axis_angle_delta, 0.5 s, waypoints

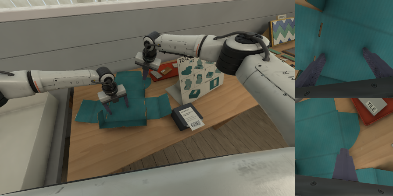R 646 -64 911, 25 11 -96, -39 -89 -21, 0. L 490 119 815, 1 1 -100, 36 -93 0, 98. Base. Head -8 52. Camera 140 -11 1340, 61 -9 -79, -14 -99 0

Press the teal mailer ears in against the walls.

right position: -0.6 0.0 -4.3; rotation: -0.33 0.94 0.08 0.3
left position: 0.0 0.3 -2.4; rotation: 0.77 0.64 0.00 2.2; gripper: 9.8
base: 0.0 0.0 0.0
